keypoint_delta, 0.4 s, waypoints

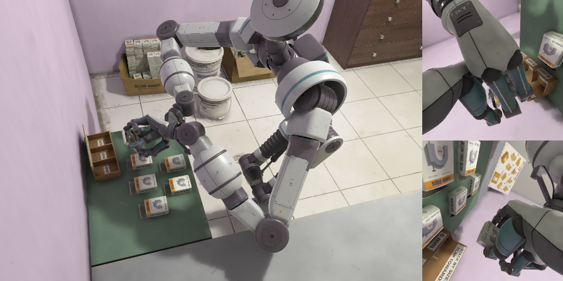R -241 1064 928, -94 18 -30, 30 0 -95, 62, tips 21 16 153, 30 98 155, 6 98 154. L -278 1007 919, -92 25 -30, 32 3 -95, 49, tips 20 -9 150, 22 -101 150, 9 -54 93. Base. Camera 2036, 2 74 67, 100 -3 0

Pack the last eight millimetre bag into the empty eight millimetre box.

R500500500505500486496500514t500514499i499492499m500494499 L532475502498499505502500496t499495500i499499501m500500500 B500500500
